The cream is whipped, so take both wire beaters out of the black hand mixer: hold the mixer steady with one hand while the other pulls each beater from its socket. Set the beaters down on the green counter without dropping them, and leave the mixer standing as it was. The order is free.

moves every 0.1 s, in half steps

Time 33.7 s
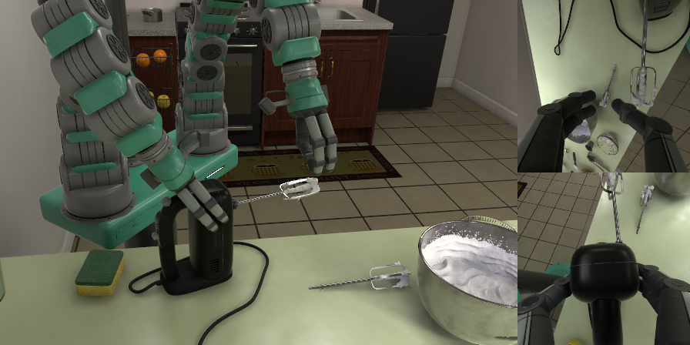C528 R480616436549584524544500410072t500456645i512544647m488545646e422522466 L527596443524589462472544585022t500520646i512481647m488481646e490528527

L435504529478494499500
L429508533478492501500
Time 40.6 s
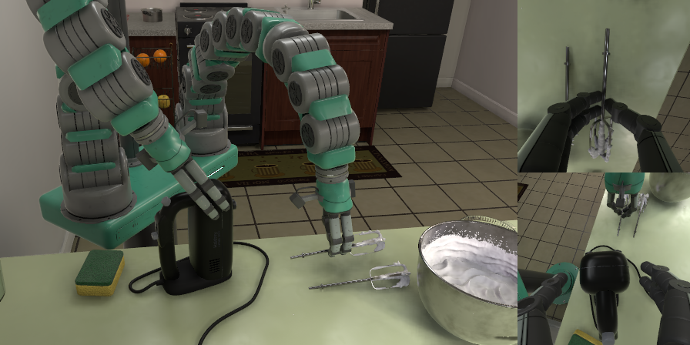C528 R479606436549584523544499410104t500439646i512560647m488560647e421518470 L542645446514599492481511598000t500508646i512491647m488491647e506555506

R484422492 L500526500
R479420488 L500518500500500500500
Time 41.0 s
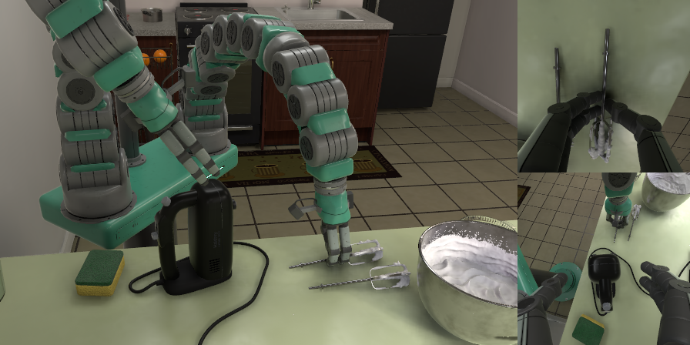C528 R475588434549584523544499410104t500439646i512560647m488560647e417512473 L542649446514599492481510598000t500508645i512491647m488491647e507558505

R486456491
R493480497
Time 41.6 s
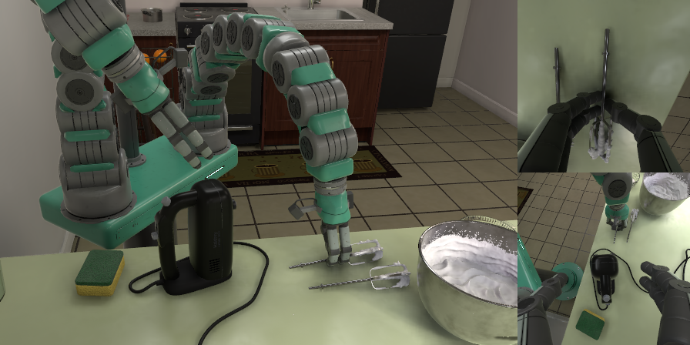C528 R473582433549584524544500410104t500439646i512560647m488560647e415511473 L542649446514599492481510598000t500508645i512491647m488491647e507558505

Lt500501500i500499500m500499500
Lt500501500i500499500m500499500
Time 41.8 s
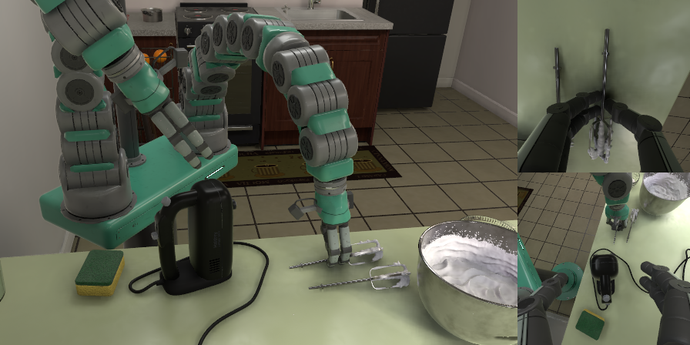C528 R473582433549584524544500410104t500439646i512560647m488560647e415511473 L542649446514599492481510598002t500509645i512490647m488489647e507558505

Lt500502500i500499500m500499500
Lt500503500i500498500m500498500
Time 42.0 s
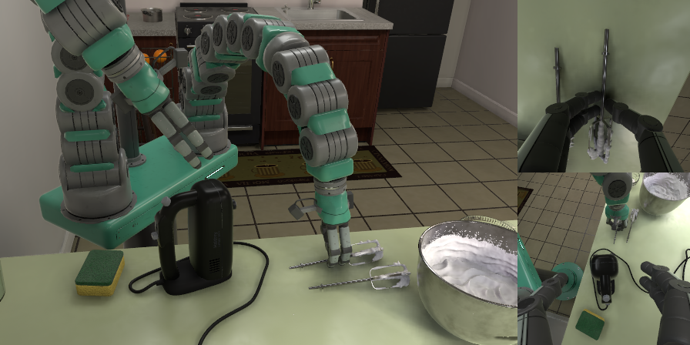C528 R473582433549584524544500410104t500439646i512560647m488560647e415511473 L542649446514599492481510598003t500509645i512489647m488488647e507558505

Lt500508501i500495500m500495500
L500504500t500514501i500489500m500490500
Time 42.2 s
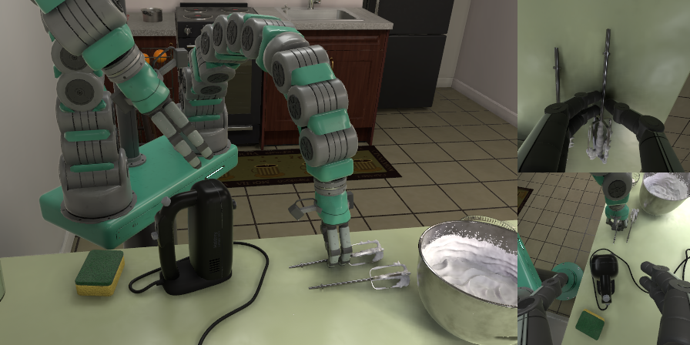C528 R473582433549584524544500410104t500439646i512560647m488560647e415511473 L542649446514599492481510598006t500510645i512488647m488487647e507558505

Lt500516501i500488500m500493500
Lt500515501i500494500
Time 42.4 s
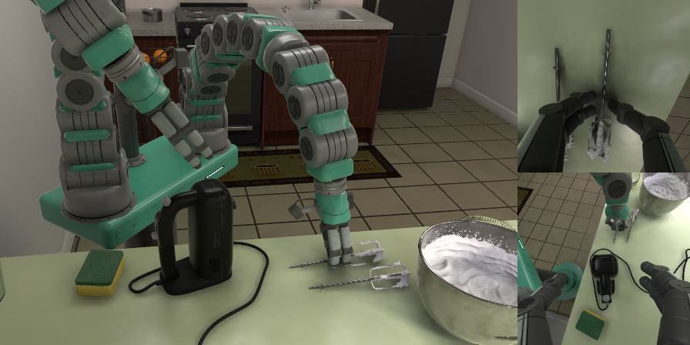C528 R473582433549584524544500410104t500439646i512560647m488560647e415511473 L542649446514599492481510598019t500516644i512480647m488481647e507558505

Lt500513502i500499500
Lt500510502i500502500
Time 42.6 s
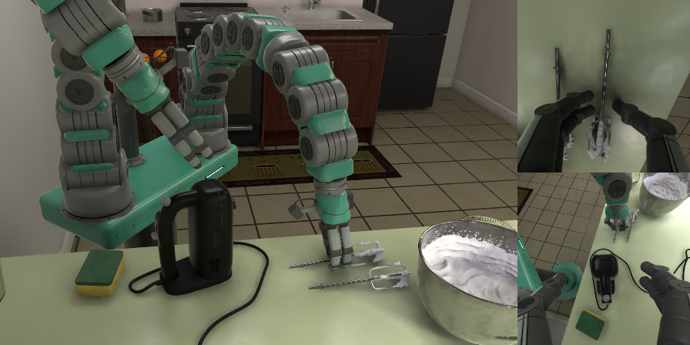C528 R473582433549584524544500410104t500439646i512560647m488560647e415511473 L542649446514599492481510598025t500521644i512478647m488480647e507558505

hold
hold
L500502500
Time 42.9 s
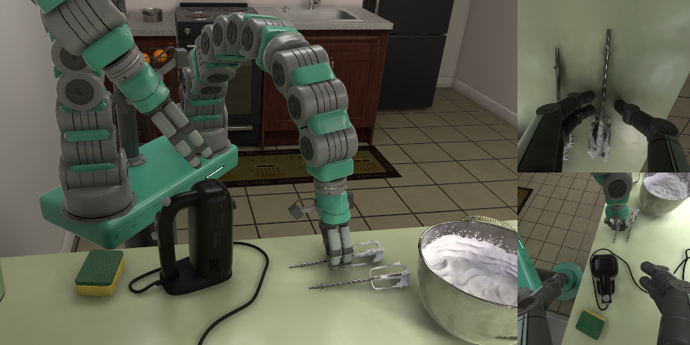C528 R473582433549584524544500410104t500439646i512560647m488560647e415511473 L542649446514599492481510598026t500523644i512480647m488480647e507558505

L502490501t500506503
L502470501
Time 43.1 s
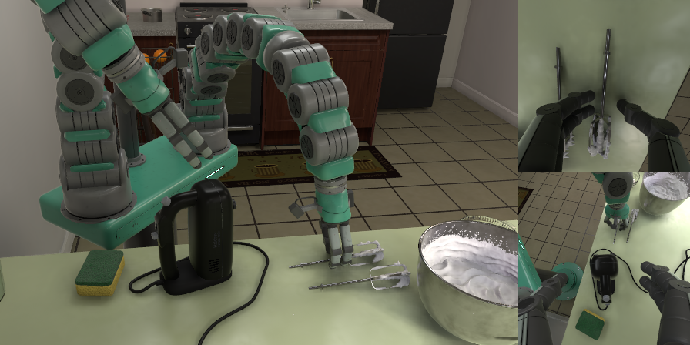C528 R473582433549584524544500410104t500439646i512560647m488560647e415511473 L542647446514599492481510598031t500528646i512480647m488480647e507557505

L498442504496500498500t500498501
L493420510493500497500t500493499
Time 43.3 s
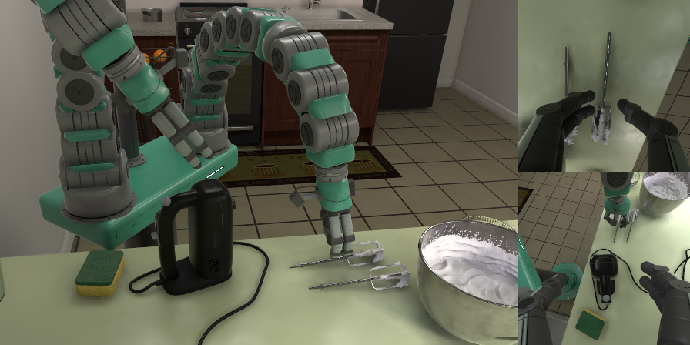C528 R473582433549584524544500410104t500439646i512560647m488560647e415511473 L542640447515598490481512597030t500527647i512480647m488480647e506554507

L489414519486500493500
L486420524479500488500
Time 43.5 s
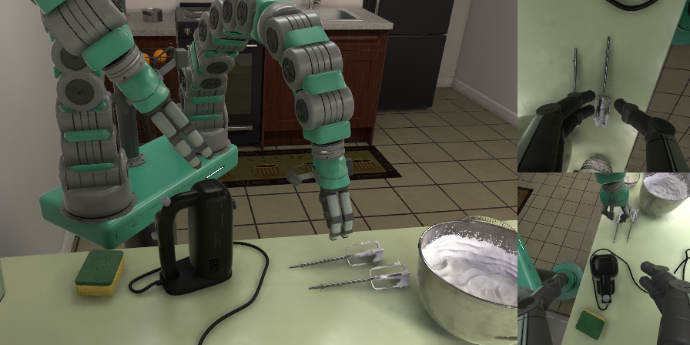C528 R473582433549584524544500410104t500439646i512560647m488560647e415511473 L541631449518597484482519596026t500523646i512480647m488480647e504547513

L487434523481500489500
L491454518486500493500t500499500
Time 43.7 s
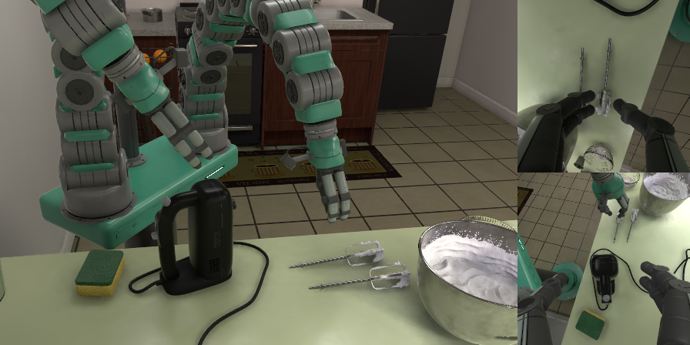C528 R473582433549584524544500410104t500439646i512560647m488560647e415511473 L539624451522595477483527595025t500522646i512480647m488480647e500539521

L496476509491500496500
L498490504
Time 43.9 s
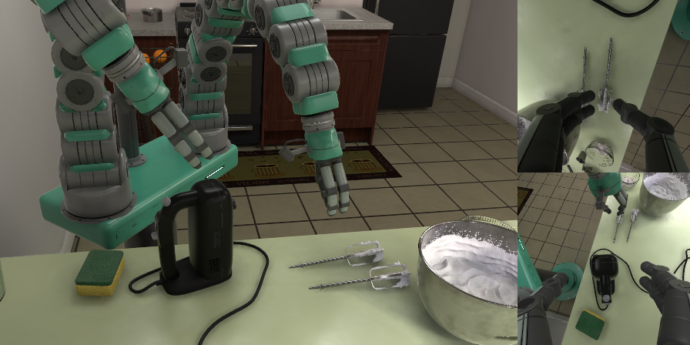C528 R473582433549584524544500410104t500439646i512560647m488560647e415511473 L539622452523594475483529594025t500522646i512480647m488480647e499537524

hold
hold
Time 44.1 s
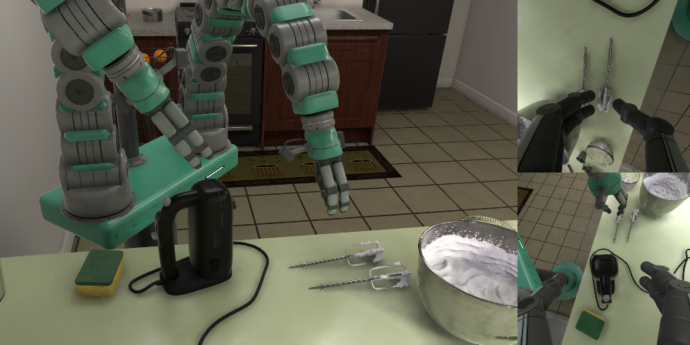C528 R473582433549584524544500410104t500439646i512560647m488560647e415511473 L539622452523594475483529594025t500522646i512480647m488480647e499536525

hold
hold
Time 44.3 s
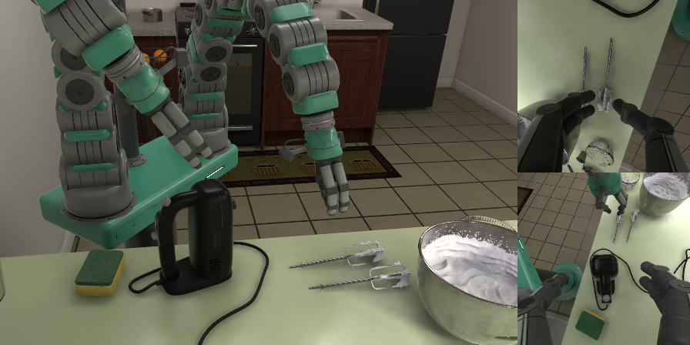C528 R473582433549584524544500410104t500439646i512560647m488560647e415511473 L539622452523594475483529594025t500522646i512480647m488480647e499537525

hold
hold
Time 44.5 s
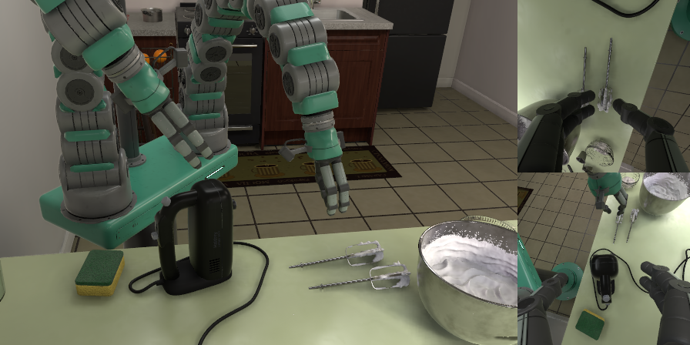C528 R473582433549584524544500410104t500439646i512560647m488560647e415511473 L539622452523594475483529594025t500522646i512480647m488480647e499537525

hold
hold
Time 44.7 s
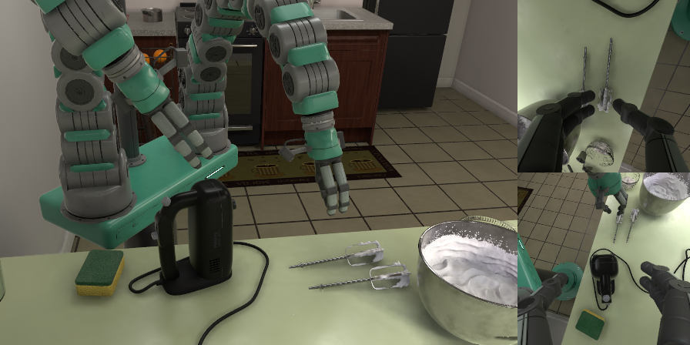C528 R473582433549584524544500410104t500439646i512560647m488560647e415511473 L539622452523594475483529594025t500522646i512480647m488480647e499537525

done
